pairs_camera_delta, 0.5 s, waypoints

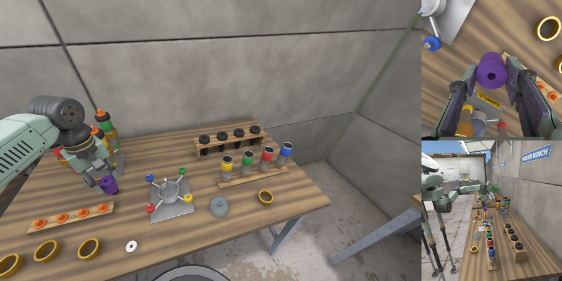R -331 126 507, -1 76 65, -61 51 -61, 40. Base. Head -17 40. Camera 598, 0 -77 -64

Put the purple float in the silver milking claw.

position x=+168 y=-45 z=+14 rotation rx=-0.1 ry=+27.0 rz=+22.4 grip=-5 | base forward=+0 left=+0 turn_left=+0.0
